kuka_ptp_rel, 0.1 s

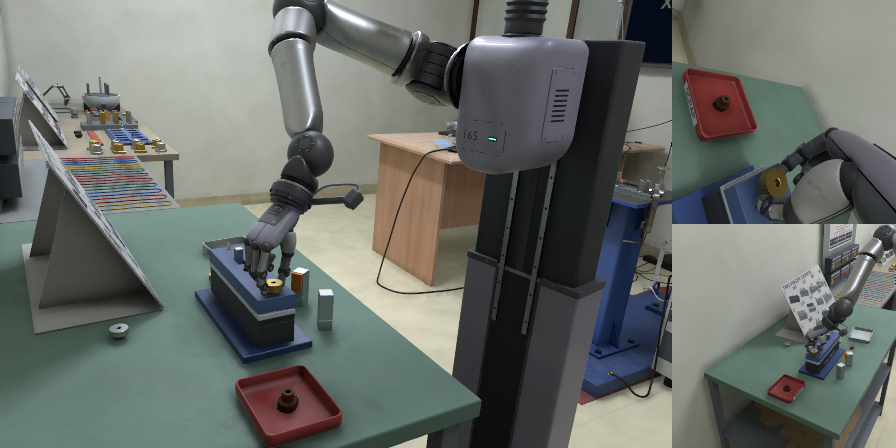R joints 117 29 33 115 39 34 -78, 493 -61 106, 0 1 -100, 96 28 0, 12, tips 12 22 104, 13 56 105, 6 36 61, -8 34 54. Torso joints 826. Base. Camera 886 547 436, -61 -73 -31, -78 63 5

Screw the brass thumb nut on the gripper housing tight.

PTP_REL {A1 -1.40, A2 -2.66, A3 2.22, A4 -1.64, A5 5.81, A6 7.27, A7 6.99}
GRIP(0.0)
SET_thumb({thumb_x 0.0, thumb_y 1.0, thumb_z 0.0})
SET_middle({middle_x 0.1, middle_y 0.0, middle_z -1.2})
